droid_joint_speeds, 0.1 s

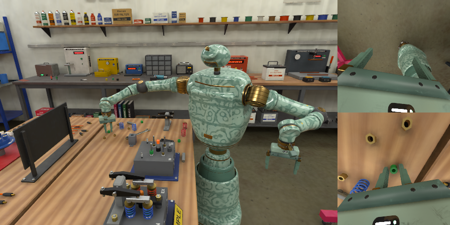R joints 87 73 -102 50 -99 81 -113, 430 -673 15, 1 1 -100, 90 -43 1, 29. L joints 127 126 -128 142 106 -114 75, 223 432 60, 0 0 -100, 29 -96 0, 110. Torso joints 277. Base. Camera 1199 555 661, -72 -60 -35, -64 77 -1

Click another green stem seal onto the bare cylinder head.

[0.00, 0.00, 0.00, 0.00, 0.00, 0.00, 0.00, 1.00, 0.00, 0.00, 0.00, 0.00, 0.00, 0.00, 0.00, 0.00, 0.000, 0.000, 0.000, 0.00]
